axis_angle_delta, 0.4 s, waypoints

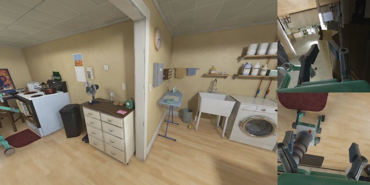R 360 -175 957, 0 0 -100, 0 -100 0, 116. L 571 259 582, 20 -98 -5, 98 20 0, 28. Base. Camera 82 -2866 1519, 86 43 -28, 44 -90 0

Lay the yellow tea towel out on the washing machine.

right position: 0.0 0.0 0.0; rotation: 1.00 -0.01 -0.03 0.1
left position: 0.0 0.0 0.0; rotation: 0.53 -0.80 -0.27 0.1; gripper: 0.0
base: 0.0 0.0 0.0
